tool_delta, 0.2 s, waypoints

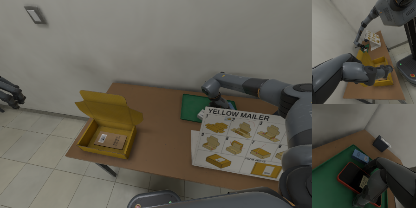R 392 608 480, 0 100 1, 98 0 -18, 86, tips 17 -4 123, 28 98 125, 6 98 124, -13 40 67. L -473 291 252, 16 99 3, -96 16 -24, 33, tips 89 -17 100, 25 -63 125, 6 -71 126, -13 -51 118. Base. Head -7 49. Camera 1378, 0 75 66, 100 0 0

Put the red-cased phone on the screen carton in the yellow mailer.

R500500502501500500499t500503501i500498500m500497501r500500500 L499499500500500500500t500500501i500500500m500500500r500500500 B500500500
